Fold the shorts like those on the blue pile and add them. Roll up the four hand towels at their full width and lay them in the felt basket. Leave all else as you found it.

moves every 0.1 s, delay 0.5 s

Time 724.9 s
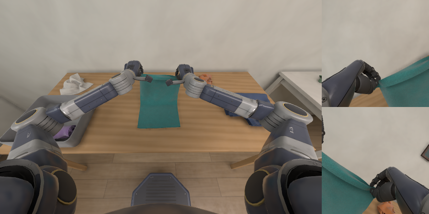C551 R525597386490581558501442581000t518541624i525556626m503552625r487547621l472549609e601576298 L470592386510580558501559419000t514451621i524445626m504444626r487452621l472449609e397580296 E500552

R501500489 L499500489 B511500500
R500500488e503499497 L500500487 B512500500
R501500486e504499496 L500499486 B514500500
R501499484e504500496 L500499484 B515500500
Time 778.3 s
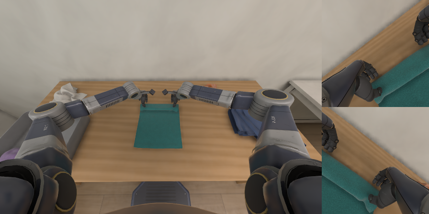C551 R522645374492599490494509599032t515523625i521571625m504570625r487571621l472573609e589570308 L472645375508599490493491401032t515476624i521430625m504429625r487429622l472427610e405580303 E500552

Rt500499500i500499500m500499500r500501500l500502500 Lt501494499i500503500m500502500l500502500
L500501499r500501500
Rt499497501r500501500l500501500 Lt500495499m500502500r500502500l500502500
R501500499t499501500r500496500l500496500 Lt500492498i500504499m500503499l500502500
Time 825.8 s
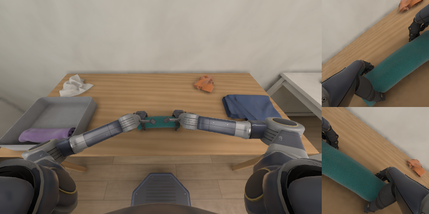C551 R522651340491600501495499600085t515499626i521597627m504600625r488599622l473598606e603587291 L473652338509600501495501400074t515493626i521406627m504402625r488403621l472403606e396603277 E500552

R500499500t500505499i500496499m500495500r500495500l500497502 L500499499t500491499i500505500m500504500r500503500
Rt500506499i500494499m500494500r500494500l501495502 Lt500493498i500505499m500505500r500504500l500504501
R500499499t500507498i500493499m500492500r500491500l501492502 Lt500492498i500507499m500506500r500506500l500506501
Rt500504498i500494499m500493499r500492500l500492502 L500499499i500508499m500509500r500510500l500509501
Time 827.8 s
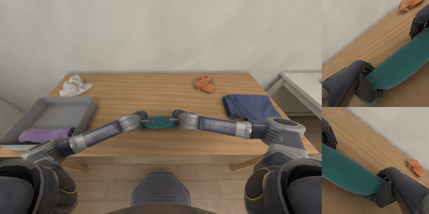C551 R522651340491600502495498600028t516532622i521573625m504577624r487576622l472577610e603587290 L473651338509600502495502400039t516478624i521425625m504423625r488426622l473424609e396603277 E500552

Rt500498501m500498501 Lt499502501i500500501
Li500501500r500502500l500502500
Lt499500500
Rr500498500l500498500 Lm500501501r500502500
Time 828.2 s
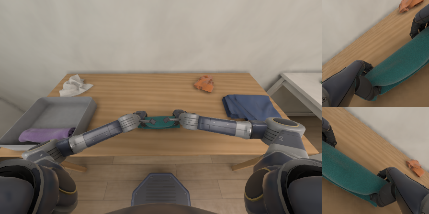C551 R522651340491600502495498600027t516531623i521571625m504574624r487570622l472572610e603587290 L473651338509600502495502400026t516470623i521430625m504428624r488430622l472429609e396603277 E500552

R500497499 L500498499l500501500
R500491499 L500491499501500500500t500501500
R500484499501500500500m499499500 L499484499
R500481499 L499481499
R500481499501500500500 L500480500501500500500
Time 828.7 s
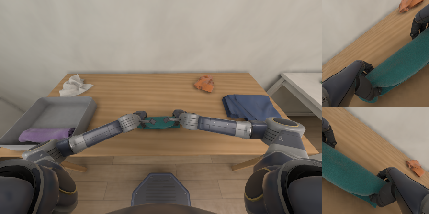C551 R522651340491600501495498600029t516528624i521571626m505572625r487568622l472570610e603587290 L473651338509600502495502400030t515474624i521430625m504428625r488433622l472432609e395603277 E500552

R500479500502500500500i500499500r500499500e502489504 L501479502502500500500
R500478501503500500500e502488504 L500478503503500500500
R500477501503500500500e502489503 L500477503503500500500
R500477501503501500500l500499500e501491503 L500477503503500500500
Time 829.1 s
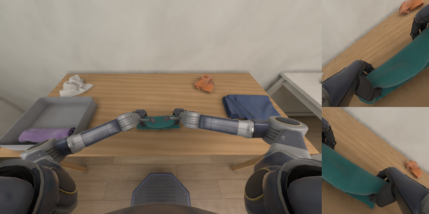C551 R522647340491600502495498600028t516528624i521570625m504572625r487566622l472568610e604586291 L473647338509600502495503400031t515475624i521430625m504429626r488434622l472432609e395602278 E500552

R500477501503501500500e501491503 L500477503503500500500
R500477501503500500500e501490503 L500476504503500500500
R500476502e501489503 L500476504503500500500
R500476503502500500500t499500500e500488504 L500476502
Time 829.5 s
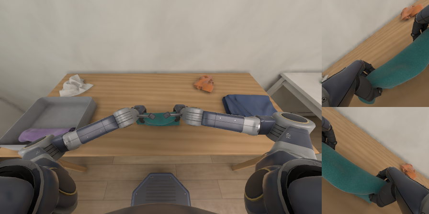C551 R522637341491599505495494600028t516528624i521570626m504571625r487565622l472568610e605581292 L473637340509599506495506400031t515476624i521430625m504429626r488434622l472433609e395600280 E500552

R499475502502500500500e501488504 L500475502502499500500
R500475502502500500500e499487504 L500475503
R500475503 L500475503501500500500
R500477502501500500500 L500477502501500500500
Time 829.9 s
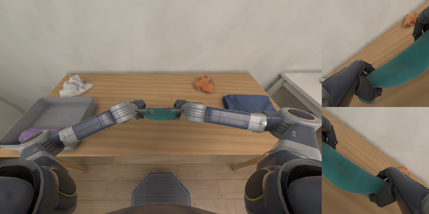C551 R522627342491599510496490599028t516528624i521570626m504571625r487565622l472567610e605577293 L473627342509599510495511401031t515476624i521430625m504429626r488434622l472433609e394596283 E500552

R500486501 L500486500
L500496499501500500500
hold
hold
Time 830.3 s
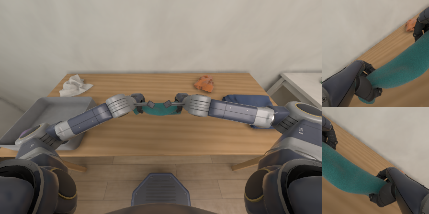C551 R522616343491599513496487599028t515528624i521570626m504571625r487565622l472567610e606572294 L473616344509599512496513401031t515476624i521430625m504429626r488434622l472433609e395592288 E500552

hold
hold
hold
hold
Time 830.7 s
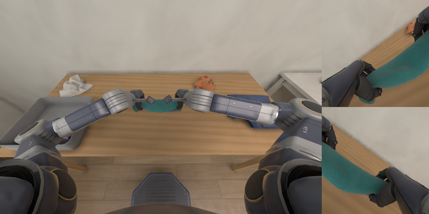C551 R522611344491599513496487599028t515528624i521570626m504571625r487565622l472567610e605569295 L473612344509599514496514401031t515476624i521430625m504429626r488434622l472433609e395589290 E500552

L500499499
hold
hold
hold
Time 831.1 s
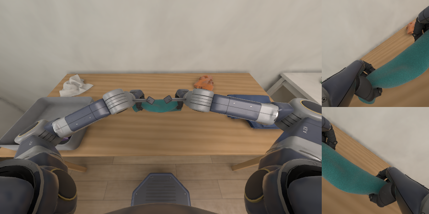C551 R522612344491599513496487599028t515528624i521570626m504571625r487565622l472567610e605569295 L473612344509599514496514401031t515476624i521430625m504429626r488434622l472433609e395589290 E500552

hold
hold
hold
B500504500
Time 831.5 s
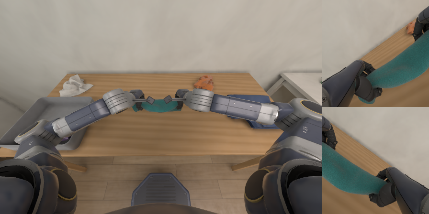C551 R522612344491599513496487599028t515528624i521570626m504571625r487565622l472567610e605569295 L473612344509599514496514401031t515476624i521430625m504429626r488434622l472433609e395589290 E500552

B500511500
B499518500
B499525500
B499531500
B499537499
B499543499
B499548500
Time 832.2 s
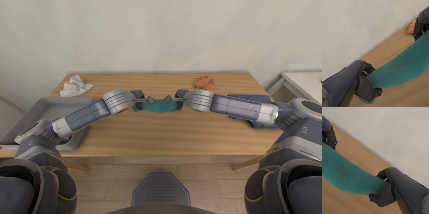C551 R522612344491599513496487599028t515528624i521570626m504571625r487565622l472567610e604569295 L473612344509599514496514401031t515476624i521430625m504429626r488434622l472433609e394589290 E500552

B499553500
B499557500
B499561499
B499564499
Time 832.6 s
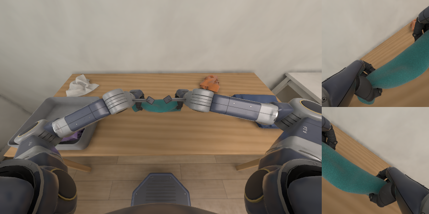C551 R522612344491599513496487599028t515528624i521570626m504571625r487565622l472567610e605569295 L473612344509599514496514401031t515476624i521430625m504429626r488434622l472433609e395589290 E500552

B499566499
B499568500
B498570500
B498571500
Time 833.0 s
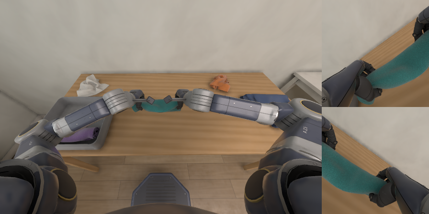C551 R522612344491599513496487599028t515528624i521570626m504571625r487565622l472567610e605569295 L473612344509599514496514401031t515476624i521430625m504429626r488434622l472433609e395589290 E500552

B498571499
B499570499
B499568500
B499566500
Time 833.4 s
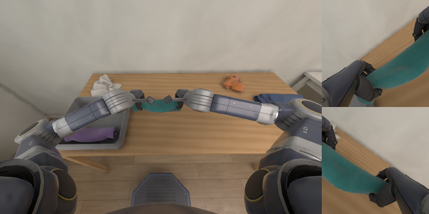C551 R522612344491599513496487599028t515528624i521570626m504571625r487565622l472567610e605569295 L473612344509599514496514401031t515476624i521430625m504429626r488434622l472433609e395589290 E500552

B498564499
B499561499
B499557500
B499552500
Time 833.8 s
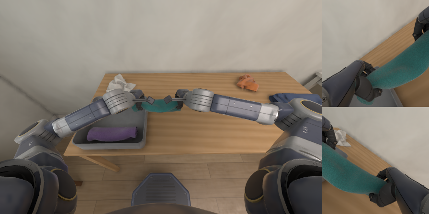C551 R522612344491599513496487599028t515528624i521570626m504571625r487565622l472567610e606569295 L473612344509599514496514401031t515476624i521430625m504429626r488434622l472433609e395589290 E500552

B499547499
B499542499
B499537500
B499531500
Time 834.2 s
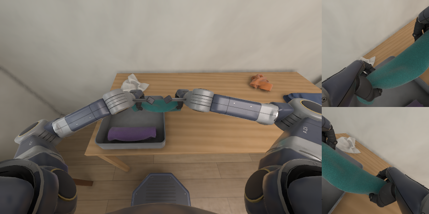C551 R522612344491599513496487599028t515528624i521570626m504571625r487565622l472567610e606569295 L473612344509599514496514401031t515476624i521430625m504429626r488434622l472433609e395589290 E500552

B500524500
B500517500
B500511500
hold
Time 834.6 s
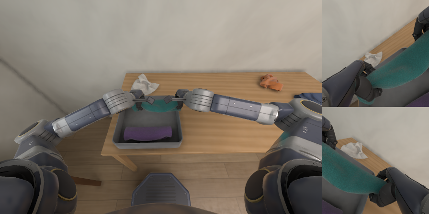C551 R522612344491599513496487599028t515528624i521570626m504571625r487565622l472567610e606569295 L474612344509599514496514401031t515476624i521430625m504429626r488434622l472433609e396589290 E500552

hold
hold
hold
R498506494 L498506494499500500500
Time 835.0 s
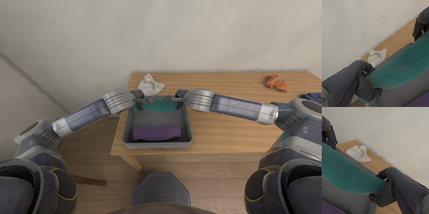C551 R523611344491599513496487599028t515528624i521570626m504571625r487565622l472567610e607569295 L474612344509599514496514401031t515476624i521430625m504429626r488434622l472433609e396589290 E500552

R497512488499500500500 L497512488
R497515485 L497514486499500500500
R497515486499500500500 L498514486498500500500
R497515486498500500500 L497514486498500500500
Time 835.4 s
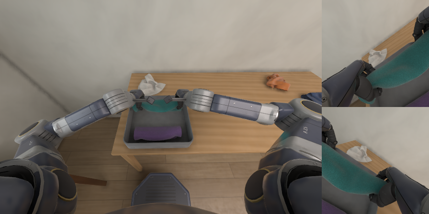C551 R522612344491599513496487599028t515528624i521570626m504571625r487565622l472567610e605569295 L473612344509599514496514401031t515476624i521430625m504429626r488434622l472433609e395589290 E500552

R497515487e498507500 L497515487498500500500
R498516488498500500500e499506499 L498517488498500500500
R499518489497499500500e500508497 L499518489497500500500
R500519490496499500500e500509496 L501519490496501500500
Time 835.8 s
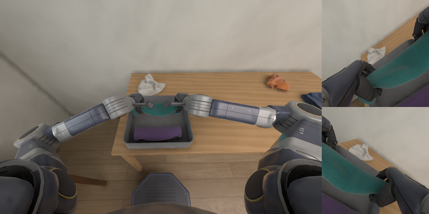C551 R522616340491599512496488599028t515528624i521570626m504571625r487565622l472567610e605572295 L473616340509599512496513401031t515476624i521430625m504429626r488434622l472433609e394592286 E500552

R501519491497500500500e500509496 L501519491497501500500
R500517494498500500500e500508497 L500516494498500500500
R500514497498500500500e499506498 L499514497498500500500
R500513499e499505499 L500513499
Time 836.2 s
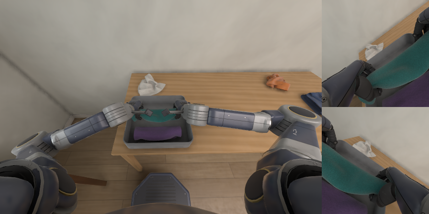C551 R520623335491599509496490599028t515528624i521570626m504571625r487565622l472567610e605576294 L471623335509599509496510401031t515476624i521430625m504429626r488434622l472433609e393596281 E500552

R500513500499500500500 L500513500499500500500
R500511503 L500511502
R500509505499500500500 L500509505499500500500e501499502
R500510505 L500509506e501498504
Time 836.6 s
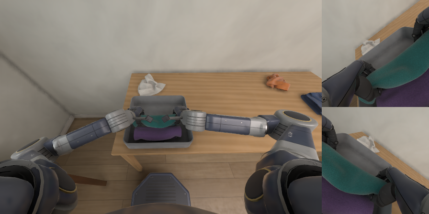C551 R520632331491599505495495600028t515528624i521570626m504571625r487565622l472567610e605580293 L471631331509599505495505400031t515476624i521430625m504429626r488434622l472433609e392599277 E500552

R500510506499500500500 L500510506499500500500
R500509506499500500500 L500510506
R500508506 L500509506499500500500
R500509506499500500500 L500508506
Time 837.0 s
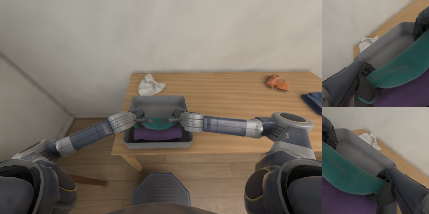C551 R520637332491600503495497600028t515528624i521570626m504571625r487565622l472567610e604582292 L471637332509600503495503400031t515476624i521430625m504429626r488434622l472433609e393600275 E500552

R500509506 L500509506499500500500
R500512505 L500513505
R501515504e497504500 L500515503
R500510501 L500509501
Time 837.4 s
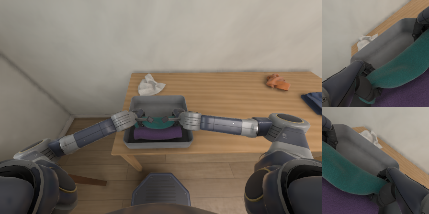C551 R520642335491600501495499600028t515528624i521570626m504571625r487565622l472567610e603583292 L471641335509600501495502400031t515476624i521430625m504429626r488434622l472433609e393600276 E500552

hold
Rt500501500
hold
hold
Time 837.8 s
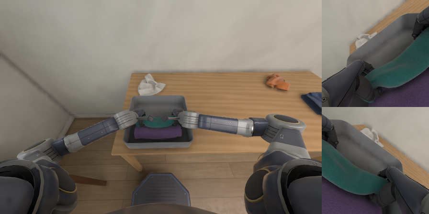C551 R520646338491600500495500600028t515528624i521570626m504571625r487565622l472567610e602585292 L471646338509600499495500400031t515476624i521430625m504429626r488434622l472433609e394602277 E500552

hold
L500500500
L499500500
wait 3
R500500499499499500500t500499500r500501500l500501500 L501499499499500500500i500499500m500499500r500499500l500499500
R500499499498499500500t500497500i500501500r500503500l500504500 Lt500502500i500498500r500496500l500496500
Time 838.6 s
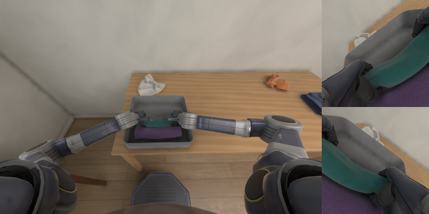C551 R520649338491600500495500600028t515527624i521570626m504571625r487565622l472567610e602586293 L471649339509600500495500400031t515476624i521430625m504429626r488434622l472433609e395602276 E500552

R500499499t500488500i500509500m500508500r500513500l500513500 L501499498499501500500t500509501i500491501m500492500r500489500l500487500
R500500498t500494500i500503500m500502500r500507500l500507500 Lt500505500i500496500m500497499r500492500l500491500
R499500497t500486500i500509500m500509500r500511500l501512499 L500499497t500513500i500490500m500490500r500488500l501488500
R500499496t500493500i500502500m501501500r500503499l501503499 Lt500506500i500499500m500499500r500496500l500497500
Rt501484500i500510500m500510500r500511499l500511500 L500500497t500514499i500491500m500491500r500490500l500491500
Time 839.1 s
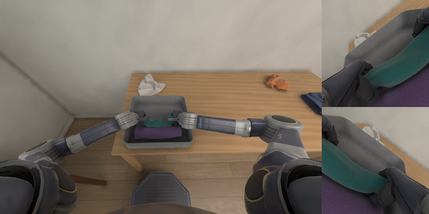C551 R520649338491600499495500600028t515528624i521570626m504571625r487565622l472567610e602585293 L471649339509600499495499400032t515476624i521430625m504429626r488434622l472432609e395602277 E500552

R500499497t501492500i500502500m500502500r500503500l500502500 L500500497t500507500i500498500m500498500r500497500l500498500
Rt501485499i500509500m500509500r500510500l500506500 Lt500513499i500492500m500491500r500491499l501495500
R500500498t500492500i500503500m500503500r500503500 L500499497i500496500m500495500r500495499l500496499
R500500497t500488499i500508500m500508500r500508500l501505499 Lt500512499i500493500m500493500r500493500l501495499
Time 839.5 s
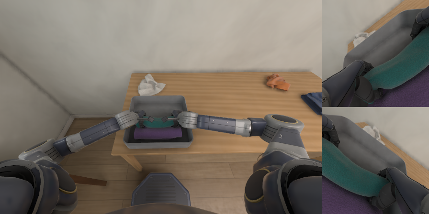C551 R520649338491600498495502600041t515520624i521575626m504576625r487575622l472577610e602585293 L471649338509600498494498400044t515482624i521423625m504423625r488424622l472421609e395602276 E500552

Rt500492499i500506500m500506500r500506500l500505498 L500500497t500509499i500495500m500495500r500495500l500496499
R500499497t500492499i500507500m500507500r500507500l500507498 L500500497t500509499i500494500m500494500r500495500l500496499
R500499497t499493499i500506500m500506500r500506500 L500500496t500507500i500495500m500495500r500495500l499494498
R500500497i500505500m500505500r500505500 Lt500506500i500495500m500495500r500495500l500495498
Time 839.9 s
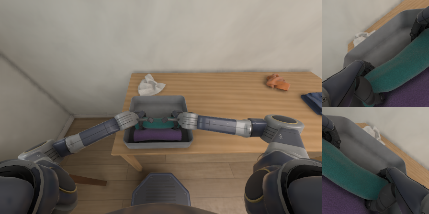C551 R520649337491600498494501600061t516507624i521582626m504583626r487583622l472584610e602585292 L471649337509600498494498400062t515493624i521417626m504417625r488416622l472415610e394602276 E500552

R500500497t499494499i500505499m500506499r500505500l500505498 L500500497t500505500i500495500m500495500r500495500l500495498
R500499497t500496500m500504500 L500500497i500496500m500496500r500496500l500496498
R500499497t500496500i500505500m500505500r500505500l500505498 L500500497t500503500i500495500m500495500r500495500l500496498
R500500497 L500499497t500502500r500496500
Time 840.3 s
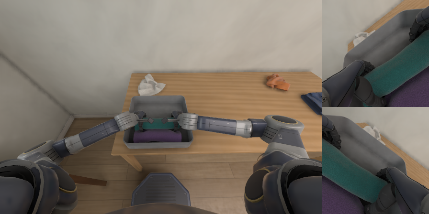C551 R520649336491600498495501600081t516495623i521591626m504591626r487592622l473592608e602586292 L471649336509600498494498400081t515504623i521409626m504409625r488408622l473408608e394602276 E500552

R500500496t499500500 L500499497t500501500
Rt500501500 Lt500499500
Rt500502501 Lt500498501
Lt500498501
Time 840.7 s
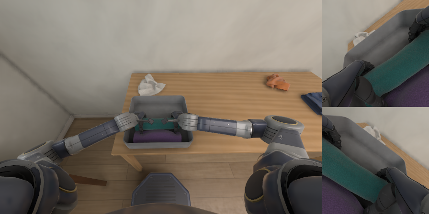C551 R520649335491600498495501600094t515489623i521597625m504598625r487598622l472598606e602586292 L471649335509600498494498400094t515511623i521402626m504403625r488402622l472402606e394603275 E500552

Rt500502501 Lt500497501
Rt500502501
hold
hold
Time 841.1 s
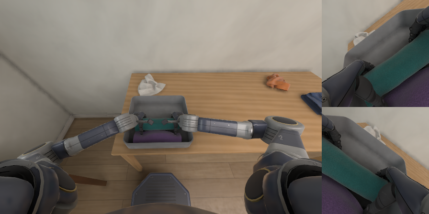C551 R520649334491600498495501600096t515489623i521601626m504601626r487601622l473599605e603586291 L471649335509600498494498400096t515511623i521399626m504399625r487399622l472401605e394603275 E500552

hold
R500499498t500502500i500498500m500499500r500498500l499500500 L500499498t499498500i500501500r500502500l500501500
R500499497t500504501r500495500l500497501 L500499497t500495501i500502500m500501500r500505500l500503501
R500500497t500503500i500498500m500497500r500498500l500499500 L500500497t500497500i500502500m500503500r500503500l500501500
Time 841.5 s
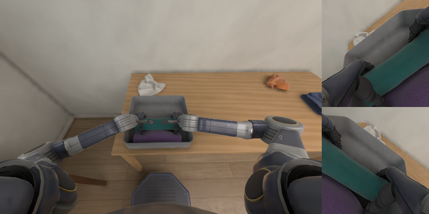C551 R520649334491600498495502600095t515491624i521601626m504601626r487601622l473599605e603586291 L471649335509600498494498400095t515509624i521399626m504399625r487399622l472401605e394603275 E500552

R500500497499500500500t500503501m500499500r500496500l500499501 L500500496t500496501m500501500r500504500l499500500
R500499497t500508501i500497501m500498500 L500499496499500500500t500491501i500504501m500503500r500503500
R500499497t500503500i500496500m500495500r500497500l499501500 L500499497t500496500i500504500m500505500
R500499496t500501499i500497500r500498500 L501500497t500499499l499498499
Rt500496499i500502499m501500500r500498500l500499501 L500499497t500504499i500498499m501500500r500502500l500499500e500497503
R501496499t500504500i500499500m500499500r500496500l500497501 L500496499t500495500i500501500m500501500r500504500l500501501
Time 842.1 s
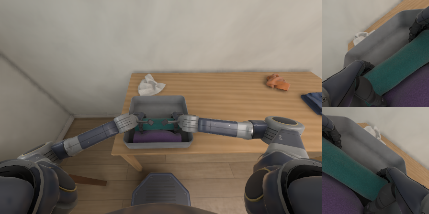C551 R520649334491600498495501600089t515495625i521599626m504600626r487598622l473595607e603586291 L471649334509600498494498400089t515505625i521401626m504400625r488402622l473406607e394603274 E500552

R501493501t500499500i500500499m500501500r500501500l500501499 L500494501t500503500i500498500m500497500r500497500l500495498
R500492502i500499500r500503500l500503499 L500492502
R500492501t500496500i500501500m500501500l500503499 L500491502m500498500
R500488501501500500500t500497499i500502500m500502500r500503500e500492504 L500488501501500500500
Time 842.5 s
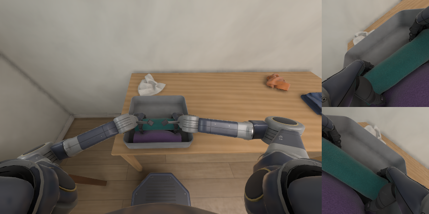C551 R520649333491600497495502600080t515500625i521595626m504595625r487595622l472596607e603586291 L471649333509600497494497400080t515500625i521405626m504405625r488405622l473406608e394603274 E500552

R500485500502501500500l500501499e500492504 L500485500502499500500r500499500
R500483499502501500500e501493503 L500483499503499500500
R500481500503500500500t500499500e501492503 L500482500503500500500
R500475504e501487505 L500474504
